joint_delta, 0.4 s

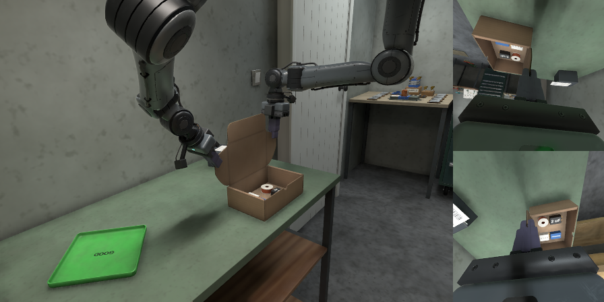R joints -6 -5 -5 96 -4 -89 -80, 394 -152 187, 1 10 -99, -100 2 -1, 2. L joints 27 45 -63 83 -46 2 15, 393 158 177, 3 -64 -77, 100 4 1, 2. Torso joints 759. Base. Camera -190 706 483, 66 -68 -32, -73 -68 -6

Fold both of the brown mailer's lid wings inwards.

R468513465530582521620499 L385541544608645404614498 B500500500
